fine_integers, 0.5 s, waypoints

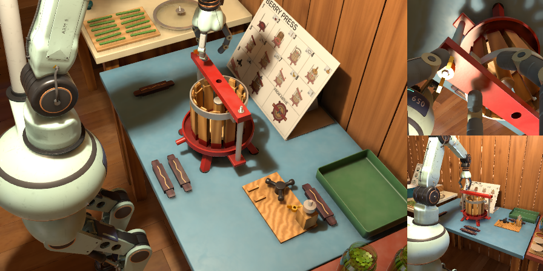R 433 30 279, 0 0 -100, 24 -97 0, 53, tips 0 -37 147, 28 17 147, -29 16 147. Base. Camera -54 -998 1136, 28 62 -73, 91 -42 -1
43298,3034,27905,-31188,-3762,-44,5283,0,-3710,14749,2841,1679,14652,-2877,1644,14670,0,0,0

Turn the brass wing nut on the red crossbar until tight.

43116,890,27883,-29802,-9844,-79,4876,0,-3171,14649,2885,1642,14651,-2917,1706,14681,0,-13,-2
